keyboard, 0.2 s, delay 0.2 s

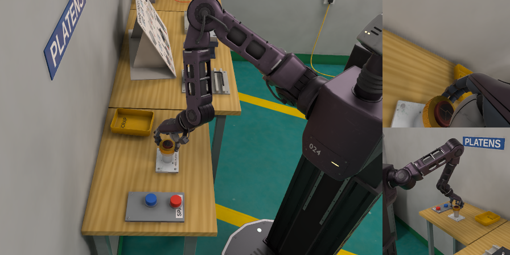R -26 827 762, 0 100 0, -88 0 48, 48, tips 12 8 105, 20 69 105, 5 70 105, -8 36 47, -18 35 43. Base. Camera 1758, 4 70 71, 100 -6 0

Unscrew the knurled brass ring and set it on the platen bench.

> d1 r2 s1 q4 x14 thumb 0 4 -1 index 0 -3 -1 middle 0 -3 -1
